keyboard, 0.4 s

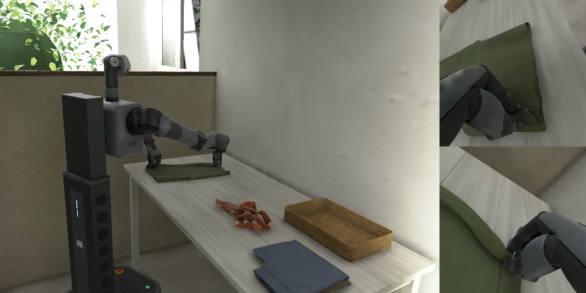R 7 721 2180, 0 100 4, -17 -4 98, 0, tips 17 42 123, 25 58 124, 6 57 125, -13 51 121. L -392 720 2097, -11 99 8, -78 -13 61, 0, tips 15 -34 123, 24 -48 124, 6 -48 125, -13 -48 121. Base. Camera 1548, 1 27 96, 100 -4 0

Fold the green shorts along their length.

R> z48 thumb -5 -65 21 index 4 42 9 middle 0 33 6 ring -2 27 0 L> z50 thumb -6 62 18 index 5 -52 12 middle 0 -43 7 ring -3 -30 0
